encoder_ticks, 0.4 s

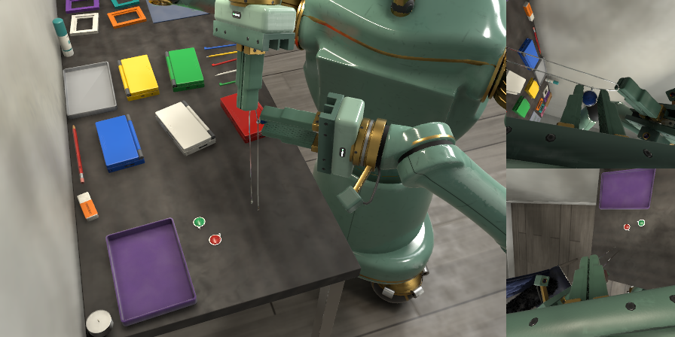R joints 147 26 -74 86 -127 131 47, 583 -101 1096, 41 13 -90, -41 -86 -31, 0. L joints 96 24 -49 108 -97 45 74, 561 -77 1049, 12 -99 -4, 10 -3 99, 21. Torso joints 88. Camera 1016 137 1515, -59 -31 -75, -46 89 -1
3719,2344,1208,3031,603,3533,2577,0,3144,2326,1486,3276,949,2561,2888,21,88

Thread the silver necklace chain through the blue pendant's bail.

3718,2343,1208,3030,603,3532,2578,15,3143,2326,1486,3277,950,2561,2888,17,88
